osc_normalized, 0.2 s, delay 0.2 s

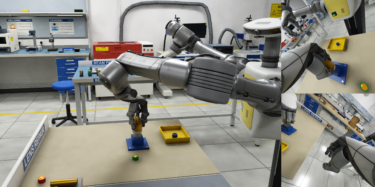R 510 -81 1012, 0 0 -100, 97 25 0, 30, tips 15 28 134, 25 74 135, 7 74 135, -11 75 131. L 567 253 908, 0 0 -100, 47 88 0, 29, tips 15 -29 134, 25 -73 135, 7 -76 135, -11 -69 131. Camera 395 1100 1282, 18 -94 -28, -98 -18 0

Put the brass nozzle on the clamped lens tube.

[0.000, 0.001, 0.000, 0.000, 0.000, 0.000, 0.42, 0.000, 0.000, 0.000, 0.000, 0.000, 0.000, 0.000, 0.000, 0.000, 0.000, 0.000, 0.000, -0.001, -0.001, -0.001, -0.001, 0.001, 0.185, 0.40, 0.000, 0.022, 0.003, 0.000, -0.013, 0.003, 0.000, -0.013, 0.003, 0.000, -0.010, 0.000]
